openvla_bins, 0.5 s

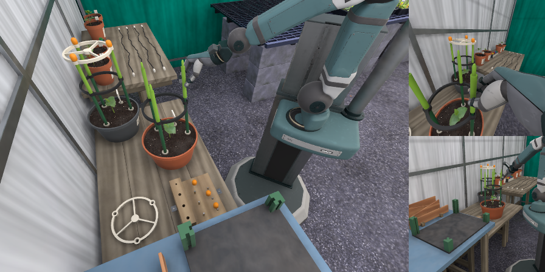R -71 -200 745, -49 81 33, -63 -59 50, 6, tips 15 36 125, 24 57 126, 6 57 125. Base. Camera 813, 1 -67 -74

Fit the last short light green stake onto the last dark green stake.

127 137 139 128 128 128 0 128 125 129 128 129 128 128 129 129 128 128 128
